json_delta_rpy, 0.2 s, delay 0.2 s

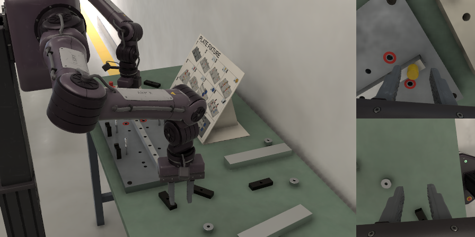R 298 -412 167, 0 0 -100, -99 17 0, 34. L 332 272 88, 0 0 -100, 61 79 0, 42. Base. Camera -20 -1312 963, 28 82 -50, 95 -33 0

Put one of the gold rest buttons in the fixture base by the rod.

{"right": {"position": {"x": -0.2, "y": 0.4, "z": 0.2}}, "left": {"position": {"x": -15.5, "y": 24.8, "z": -0.3}, "rotation": {"roll": 0.0, "pitch": 0.1, "yaw": -18.8}}}
